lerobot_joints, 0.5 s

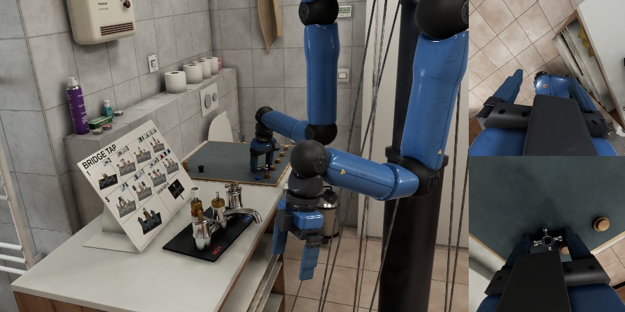R joints 86 -8 102 2 -84 -10, 110 -556 899, 4 -17 -98, -97 -23 0, 72. L joints 0 1 117 0 -106 0, 464 215 1033, 20 0 -98, 0 -100 0, 94. Torso joints 836. Base. Camera 875 862 1564, -39 -85 -36, -90 44 -7
{"right_j1.pos": 86.0, "right_j2.pos": -8.3, "right_j3.pos": 101.8, "right_j4.pos": 1.7, "right_j5.pos": -83.5, "right_j6.pos": -9.6, "right_grip.pos": 76, "left_j1.pos": 0.0, "left_j2.pos": 0.6, "left_j3.pos": 116.8, "left_j4.pos": 0.1, "left_j5.pos": -105.9, "left_j6.pos": 0.2, "left_grip.pos": 100, "t1.pos": 836.5, "forward.pos": 0.0, "left.pos": 0.0, "turn_left.pos": 0.0}

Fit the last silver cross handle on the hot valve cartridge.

{"right_j1.pos": 86.0, "right_j2.pos": -8.3, "right_j3.pos": 101.8, "right_j4.pos": 1.7, "right_j5.pos": -83.5, "right_j6.pos": -9.6, "right_grip.pos": 50, "left_j1.pos": 0.0, "left_j2.pos": 0.6, "left_j3.pos": 116.9, "left_j4.pos": 0.1, "left_j5.pos": -105.9, "left_j6.pos": 0.2, "left_grip.pos": 100, "t1.pos": 836.5, "forward.pos": 0.0, "left.pos": 0.1, "turn_left.pos": 0.0}
